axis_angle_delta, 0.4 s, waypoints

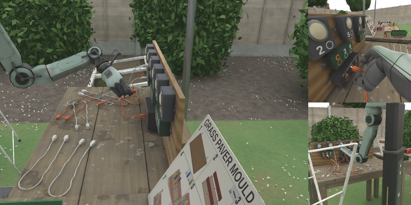R 623 -318 125, 54 -34 -77, -48 -88 5, 2, tips 24 40 129, 25 69 131, 8 54 76, -14 52 67. Base. Camera -85 -1376 613, 58 72 -38, 79 -62 3

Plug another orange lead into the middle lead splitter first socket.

position: 2.1 -2.3 0.1; rotation: -0.06 -0.09 -0.99 13.3; gripper: 0.0; thumb: 0.3 2.3 -1.4; index: 0.4 -2.2 -1.6; middle: 0.0 0.0 -0.1; ring: 0.0 -0.1 0.1
base: 0.0 0.0 0.0
